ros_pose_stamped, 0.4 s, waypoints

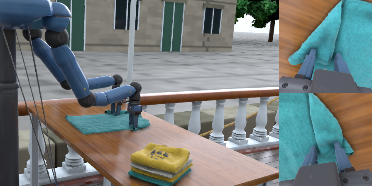R 569 -176 23, 0 0 -100, -12 -99 0, 42. L 598 104 23, 0 0 -100, 18 -98 0, 45. Base. Camera -477 -1854 612, 53 83 -20, 85 -53 6
right_pose: {position: {x: 0.5689, y: -0.1760, z: 0.0230}, orientation: {x: -0.998, y: 0.059, z: -0.002, w: 0.002}}
right_gripper: {position: 0.0423}
left_pose: {position: {x: 0.5982, y: 0.1037, z: 0.0226}, orientation: {x: -0.996, y: -0.092, z: 0.000, w: 0.001}}
left_gripper: {position: 0.0451}
base: {forward: 0.0000, left: 0.0000, turn_left: 0.000}

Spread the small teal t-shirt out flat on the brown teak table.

right_pose: {position: {x: 0.5691, y: -0.1794, z: 0.0191}, orientation: {x: -0.998, y: 0.057, z: -0.002, w: 0.001}}
right_gripper: {position: 0.0371}
left_pose: {position: {x: 0.5985, y: 0.1064, z: 0.0193}, orientation: {x: -0.996, y: -0.094, z: 0.000, w: 0.001}}
left_gripper: {position: 0.0371}
